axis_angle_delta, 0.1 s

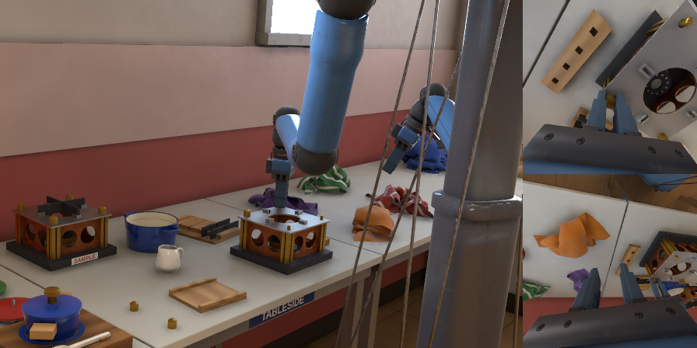R 417 -211 228, 32 28 -91, -67 74 0, 34. L 503 75 121, 0 0 -100, -79 62 0, 17. Base. Camera -1047 978 613, 86 -46 -23, -46 -89 7

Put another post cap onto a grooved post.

right position: 0.0 0.0 0.0; rotation: 0.27 0.63 0.73 0.1
left position: 0.0 0.0 0.0; gripper: 2.7
base: 0.0 0.0 0.0
